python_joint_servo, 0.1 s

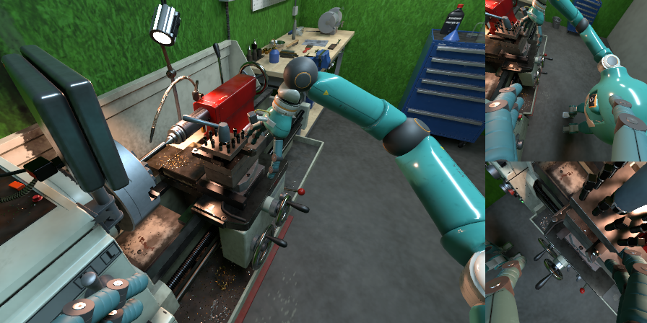R joints 93 84 -40 86 -82 98 -114, 558 -370 1113, 30 18 -94, 77 -63 13, 126, tips 0 -70 146, 12 80 142, -12 68 147. L joints 119 65 -37 86 -40 93 -101, 394 75 1325, -17 -75 -64, -98 4 22, 126, tips 0 75 145, 12 -74 147, -12 -74 147. Torso joints 428. Camera 340 88 1522, 39 -65 -65, -87 -49 -3
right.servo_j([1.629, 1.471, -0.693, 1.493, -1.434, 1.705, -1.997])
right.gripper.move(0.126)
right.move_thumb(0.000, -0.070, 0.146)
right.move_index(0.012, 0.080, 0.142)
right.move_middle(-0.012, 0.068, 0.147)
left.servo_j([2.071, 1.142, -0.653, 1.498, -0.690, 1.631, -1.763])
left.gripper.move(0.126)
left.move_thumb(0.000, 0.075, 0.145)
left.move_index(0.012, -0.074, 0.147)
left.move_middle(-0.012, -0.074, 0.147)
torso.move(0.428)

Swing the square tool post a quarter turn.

right.servo_j([1.658, 1.448, -0.701, 1.560, -1.453, 1.705, -1.779])
right.gripper.move(0.113)
right.move_index(0.012, 0.063, 0.148)
right.move_middle(-0.012, 0.067, 0.147)
left.servo_j([2.065, 1.149, -0.649, 1.502, -0.686, 1.632, -1.765])
